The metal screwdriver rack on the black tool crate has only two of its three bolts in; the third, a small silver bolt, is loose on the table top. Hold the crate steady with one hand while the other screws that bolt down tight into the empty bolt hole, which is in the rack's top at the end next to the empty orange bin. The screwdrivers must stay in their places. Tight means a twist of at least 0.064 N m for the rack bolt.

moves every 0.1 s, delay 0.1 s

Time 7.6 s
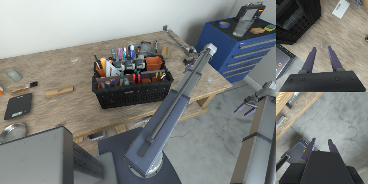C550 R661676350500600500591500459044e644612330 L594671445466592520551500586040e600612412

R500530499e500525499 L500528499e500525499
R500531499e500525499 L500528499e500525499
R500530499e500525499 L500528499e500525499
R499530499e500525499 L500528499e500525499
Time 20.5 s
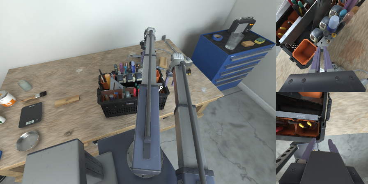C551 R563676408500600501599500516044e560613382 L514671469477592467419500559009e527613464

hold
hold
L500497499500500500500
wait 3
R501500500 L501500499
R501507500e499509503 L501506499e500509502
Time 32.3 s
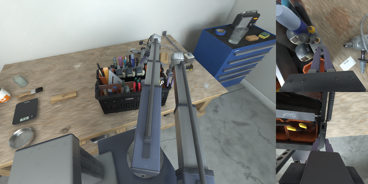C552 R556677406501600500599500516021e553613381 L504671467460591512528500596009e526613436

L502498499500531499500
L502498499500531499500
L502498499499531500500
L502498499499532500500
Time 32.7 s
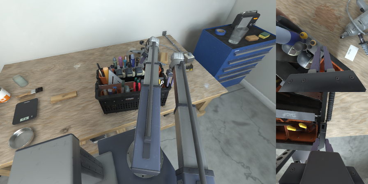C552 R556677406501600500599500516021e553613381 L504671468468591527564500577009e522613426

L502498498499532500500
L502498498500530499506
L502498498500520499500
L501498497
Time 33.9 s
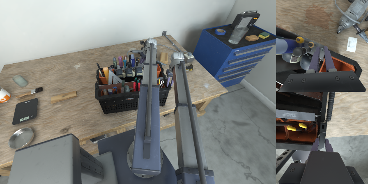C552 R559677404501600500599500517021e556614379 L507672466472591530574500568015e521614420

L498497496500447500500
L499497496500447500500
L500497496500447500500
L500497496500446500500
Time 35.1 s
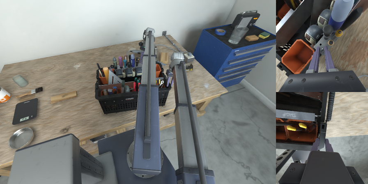C552 R556677406500600500599500516021e553613381 L505671465476591467419500558015e518613460

hold
L500497500500500499497
L499497501500502499500
L499497501500512499500
L499497500501523500497
L499497500501530500497
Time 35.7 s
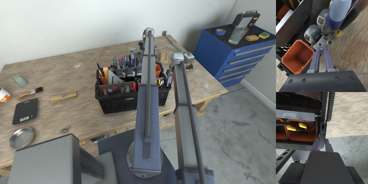C552 R556677406500600500599500516021e553613381 L504671466475591467421501562012e518613460

L499497500501532500500
L499497501500531500497
L499497501500531500500
L499497501500531500500
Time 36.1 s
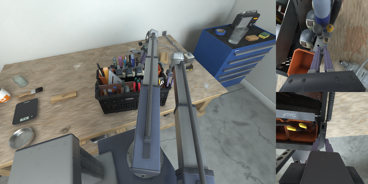C552 R559677404500600500599500517021e556614379 L507672464464591481452500588009e526614450

L499497501500532500500
L500497501500532500500
L500497501500531500500
L500497501500531500500
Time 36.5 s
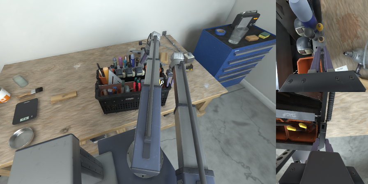C552 R559677404500600500599500517021e556614379 L507672465460591497492500600009e529614441

L500497500500532500500
L500497500500532500500
L501497500500531500500
L501497500500531500500
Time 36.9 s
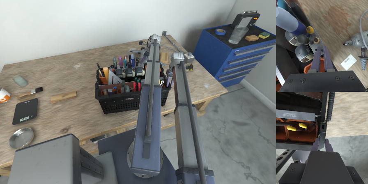C552 R559677404500600500599500517021e556614379 L507672465462592514533500594009e527614431

L501497500500531500500
L501497500500531500500
L501497500500531500500
L501497499500531500500
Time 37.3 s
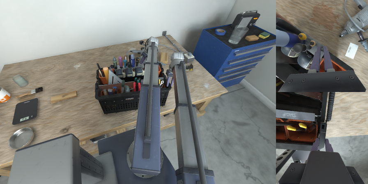C552 R556677406500600500599500516021e553613381 L504671468471591528569499573009e520613425

L501497499500530500506
L501497499500520501500
hold
hold
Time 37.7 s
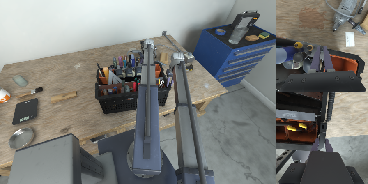C552 R556677406500600500599500516021e553613381 L504671468483591537590499543014e514613419

L500498499500497500500
L499498498499481499500
L499498498499462499500
L499497497500450500500
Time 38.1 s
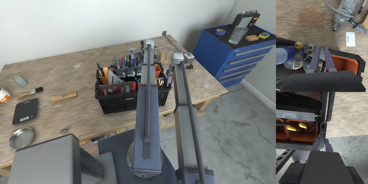C552 R559677404500600500599500517021e556614379 L507672466481591535587500549015e518614418

L498497497500447501500
L498497496500447501500
L499497497500447500500
L500497496500446500500
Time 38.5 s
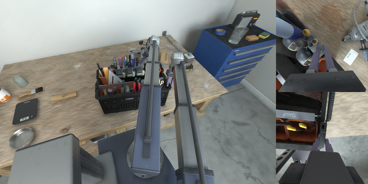C552 R559677404500600500599500517021e556614379 L506672465463592516539500592015e527614430

L501497496500447500500
L501497496499447500500
L501497497500448500500
L501497497500447500500
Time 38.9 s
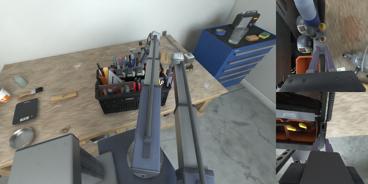C552 R556677406500600500599500516021e553613381 L504671466462592488470500595015e525613448

L501497497500450500500
L501497497499467500500
L501497498500485500500
hold
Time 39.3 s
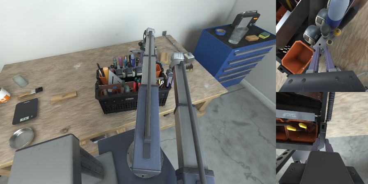C552 R556677406500600500599500516021e553613381 L504671466476591468420500560015e518613460

hold
hold
L500497500500501499497
L500497500500502499500
L500497500500512500500
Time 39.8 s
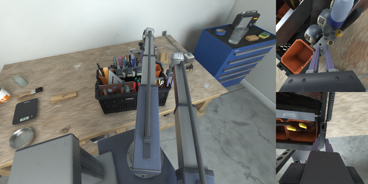C552 R556677406500600500599500516021e553613381 L504671465477591467419500558015e517613460

L500497500500523500497
L499497500500530500500
L499497500500531500497
L499497500501532500500
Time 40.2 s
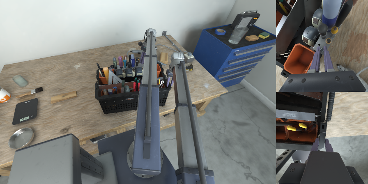C552 R559677404500600500599500517021e556614379 L507672464470591473435501576010e524614455

L499497501501531500500
L499497501500531500500
L499497501500531500500
L500497501500531500500
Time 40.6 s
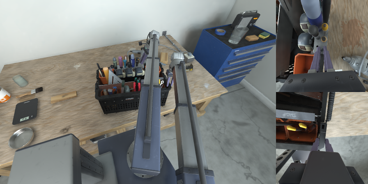C552 R559677404500600500599500517021e556614379 L507672464461592489472500596009e528614446

L500497501500531500500
L500497501500531500500
L500497501500531500500
L500497500500532500500
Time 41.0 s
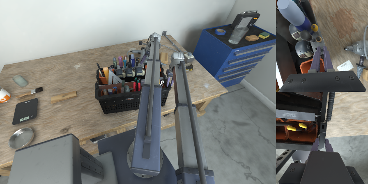C552 R559677404500600500599500517021e556614379 L507672465460592505513500599009e528614436

L501497500500532500500
L501497500500532500500
L501497500500531500500
L501497500500531500500
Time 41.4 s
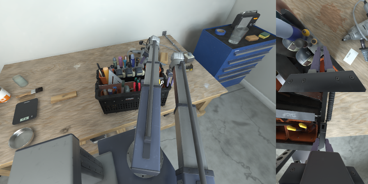C552 R556677406500600500599500516021e553613381 L504671468466592521552500585009e523613429

L501498500500531500500
L501498500499532500500
L501498499499530500506
L501497499500520500500
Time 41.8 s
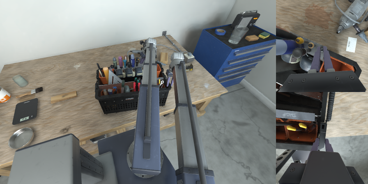C552 R559677404500600500599500517021e556614379 L507672466478592533582499557009e519614420

L500497499500509500500
hold
hold
hold
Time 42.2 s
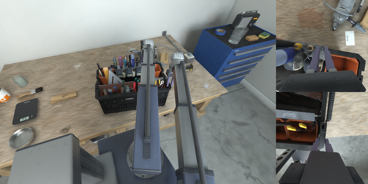C552 R559677404500600500599500517021e556614379 L507672466484592537591499541015e516614417

L501498499500497500500
L500498498500481500500
L499498497499462500500
L499498497500450500500
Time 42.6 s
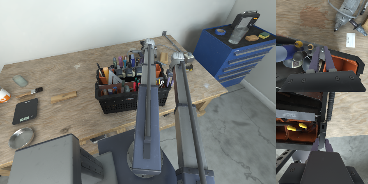C552 R559677404500600500599500517021e556614379 L507672466479592534584499554015e518614418

L498497498500447501500
L498497497500447501500
L499497497500447500500
L500497496500447500500
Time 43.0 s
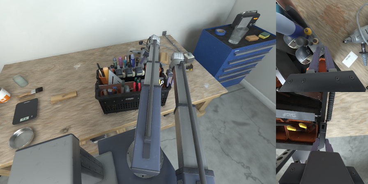C552 R559677404500600500599500517021e556614379 L506672465462592512530500595015e527614430

L501497496499447500500
L501497496499447500500
L501497496500447500500
L501497496500447500500
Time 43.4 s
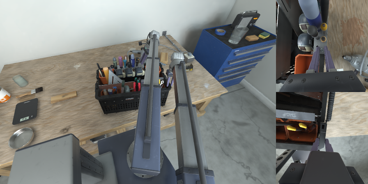C552 R559677404500600500599500517021e556614379 L507672464463592485462500593015e528614446

L501497497500450500500
L501497498500467500500
hold
hold
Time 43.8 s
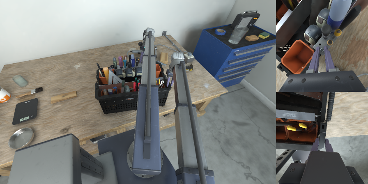C552 R556677406500600500599500516021e553613381 L504671465476592467419500559015e518613460

hold
R501498499
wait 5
L502497499500499500497
L502497499500501500500
L501497500500511500500
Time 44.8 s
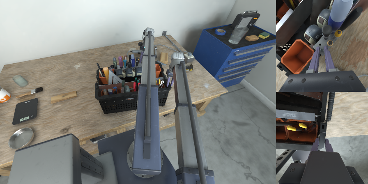C551 R561675407500600500599500517021e559612382 L509670466477592467419500558015e522612461

L500497500500522500500
L499497500501530500500
L499498500501532500500
L499497501501532500500
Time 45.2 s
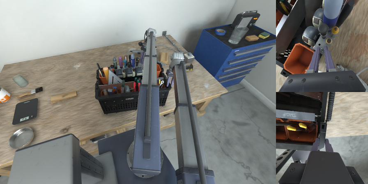C551 R562675407500600500599500517021e559612382 L509670466470592473434500575015e526612457

L500497501500531500500
L500497501500531500497
L500497500500532500500
L500497500500532500500
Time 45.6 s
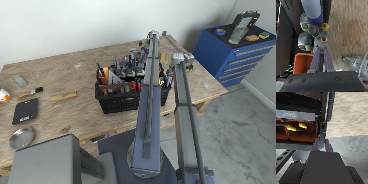C551 R562675407500600500599500517021e559612382 L509670467462592488470500596011e530612449

L501497500500531500500
L501498500500531500497
L501498500500531500500
L501498500500531500500
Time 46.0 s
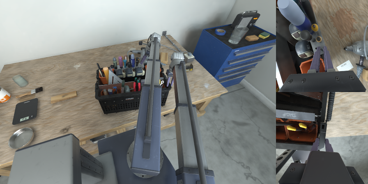C551 R562675407500600500599500517021e559612382 L509670467460592505512500599010e531612439

L501498500500531500500
L501498500500531500500
L502498500499532500500
L502498500499532500500
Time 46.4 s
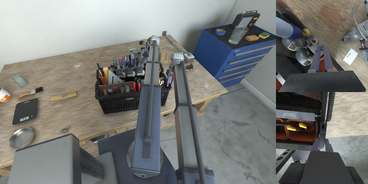C551 R562675407500600500599500517021e559612382 L509670468466592521551499586010e528612429

L502498500500531500500
L502498500500531500500
L501497500500529500506
L501497500500520500500
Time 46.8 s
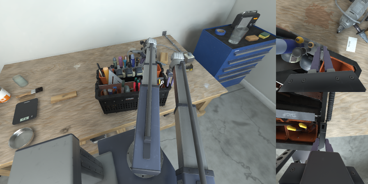C551 R558677405500600500599500516021e555614380 L507672467477592533582500557009e519614421

hold
hold
hold
hold
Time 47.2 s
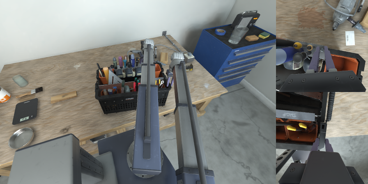C551 R561675407500600500599500517021e559612382 L510670469484592536591500542015e519612420

L501498499500497500500
L500498498500481500500
L499498498500463500500
L498497498500450500500
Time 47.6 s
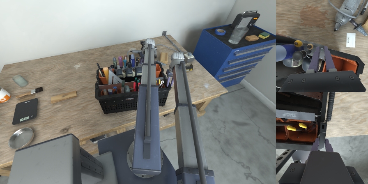C551 R562675407500600500599500517021e559612382 L510670468479592533584500555015e520612421

L498497497500447500500
L499497496500447500500
L499497496499447500500
L500497497499447500500
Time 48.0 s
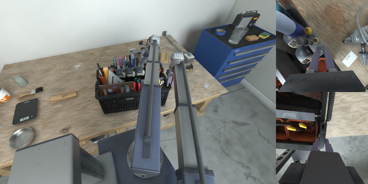C552 R556676406500600500599500516021e553613381 L504672467463592512530499595015e524613432

L501497497500447500500
L501497496500447500500
L501497496500447500500
L502497496499447500500
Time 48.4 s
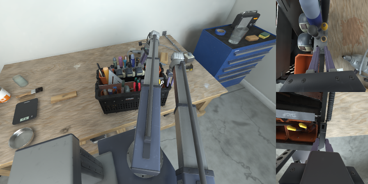C551 R561675407500600500599500517021e559612382 L509670466464592485461500592015e530612448

L502497497500450500500
L502497498500466500500
hold
hold
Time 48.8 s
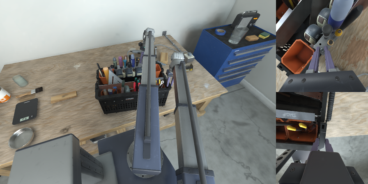C551 R562675407500600500599500517021e559612382 L510670466477592468418500558015e523612460

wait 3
R500498500
hold
hold
L500497499500500500497
L499497500500502500500
L499497500500512500500
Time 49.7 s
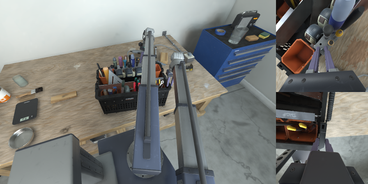C552 R559677404500600500599500517021e556614379 L508672463477592468418500558015e520614458

L499497500500523500497
L500497500500530500500
L499497500500531500497
L499497500500531500500
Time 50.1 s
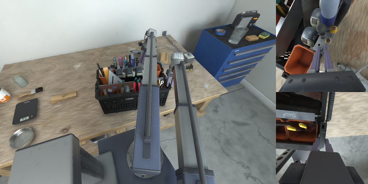C552 R559677404500600500599500517021e556614379 L507672464469592475439500579010e524614454

L499497500500531500500
L500497500500532500500
L500497500500532500500
L500497500500532500500
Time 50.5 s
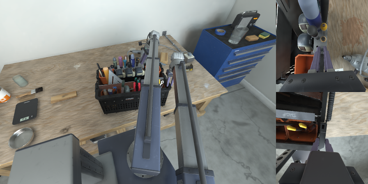C552 R559677404500600500599500517021e556614379 L507672464462592491476500597009e528614446

L500497500500531500500
L500497500500531500500
L501497500500531500500
L501497500499531500500
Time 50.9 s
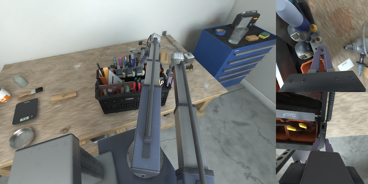C552 R559677404500600500599500517021e556614379 L507672465461592507517499598009e528614436

L501497500499532500500
L501497500499532500500
L501497500500532500500
L501497500500531500500
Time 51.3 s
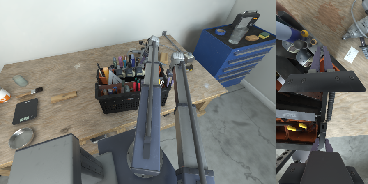C552 R559677404500600500599500517021e556614379 L507672466467592522557500582009e525614427

L501497499500531500500
L502498499500531500500
L502498499499529500506
L501498499499520500500
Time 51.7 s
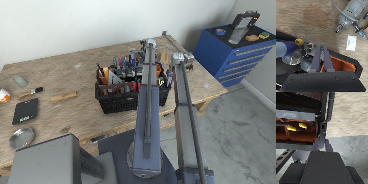C552 R556676406500600500599500516021e553613381 L505671468479592534585500553009e517613422

hold
hold
L500497499500496500500
L500497499500480500500
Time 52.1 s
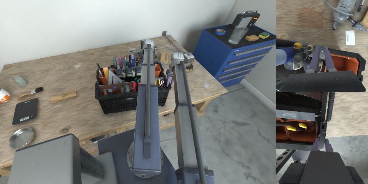C552 R559677404500600500599500517021e556614379 L508672466484592536591500542015e516614418

L499498498500462500500
L499498498500451500500
L498497497500447500500
L499497497500447500500
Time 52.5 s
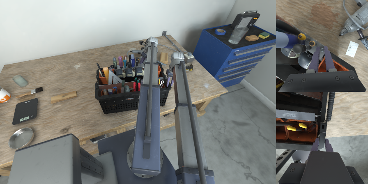C552 R559677404500600500599500517021e556614379 L507672466469592524561500579015e523614423

L499497496500447500500
L500497496500447500500
L500497496500447500500
L501497497500447500500
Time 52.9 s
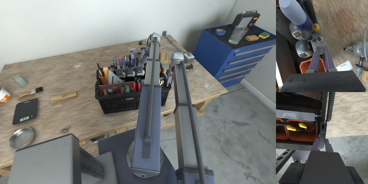C552 R559677404500600500599500517021e556614379 L507672464461592499496500600015e528614438

L501497497500447500500
L502497496500447500500
L501497497499450500500
L502497498499466500500
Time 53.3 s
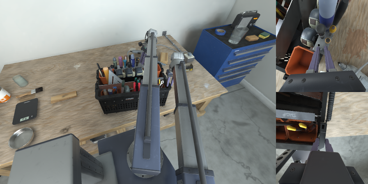C552 R559677404500600500599500517021e556614379 L507672463471592474433500574015e525614453

L501497499
hold
hold
hold
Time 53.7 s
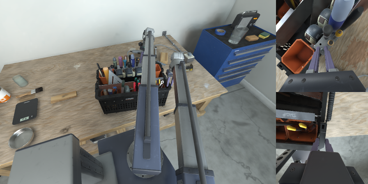C552 R559677404500600500599500517021e556614379 L507672463477592467418500558015e520614458

hold
hold
R500498499
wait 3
L500498499501500500497
L500498499501501500500
L500498499501511500500
L499498500500522500500
